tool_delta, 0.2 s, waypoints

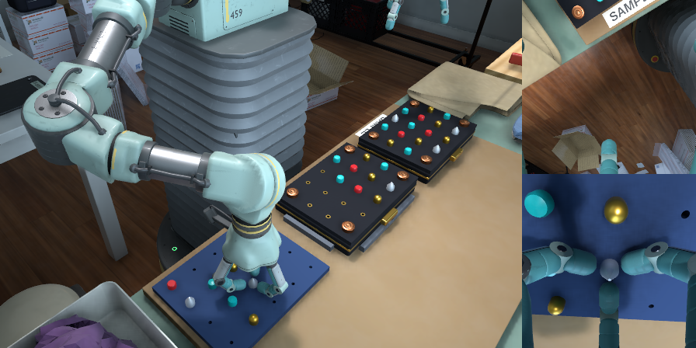R -11 623 441, 0 100 0, 93 0 37, 24, tips 0 -20 132, 17 10 133, -18 10 132. L 354 356 1014, 0 100 0, -70 0 -72, 142, tips 0 82 147, 71 -41 147, -71 -41 147. Base. Camera 661, 0 64 76, 100 -1 0

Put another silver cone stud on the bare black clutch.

R500500505500500500491t500505500i496498500m503498500 L500500500500500500500 B500500500
